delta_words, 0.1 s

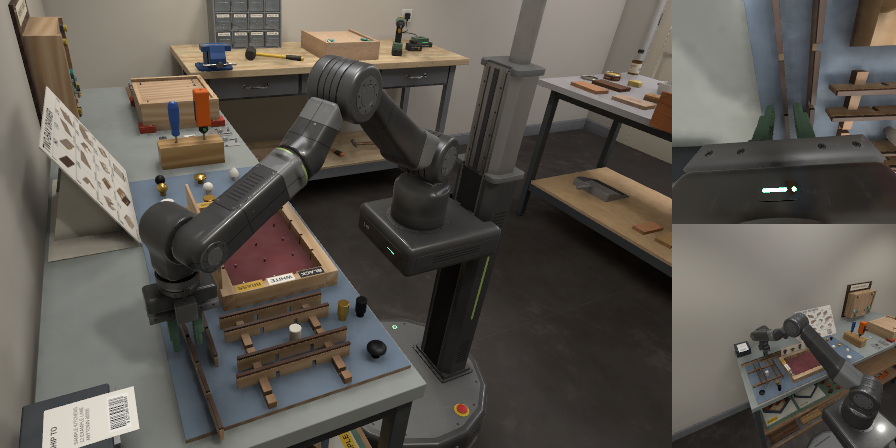R -220 626 617, 0 100 0, 89 0 46, 26. Base. Camera 660, 3 52 85, 100 -6 0

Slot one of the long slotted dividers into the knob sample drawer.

R away 1 tipaway 0 close 26 B500500500
